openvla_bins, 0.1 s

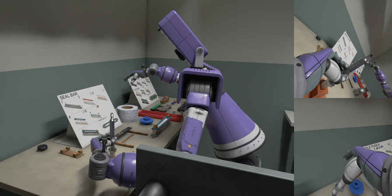R -143 -119 1765, -71 71 4, -40 -44 80, 96, tips 15 -12 123, 24 105 124, 6 106 125, -10 40 66. L -155 171 1011, 51 -18 84, 86 12 -49, 13, tips 15 -28 124, 23 -56 126, 5 -57 125, -11 -43 56. Base. Camera 533, 2 -97 -22

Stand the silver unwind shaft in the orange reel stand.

128 128 128 128 128 128 255 128 128 128 128 128 128 128 128 128 128 128 128 128 129 129 128 128 128 0 128 128 128 128 128 128 128 128 128 128 128 128 128 128 128
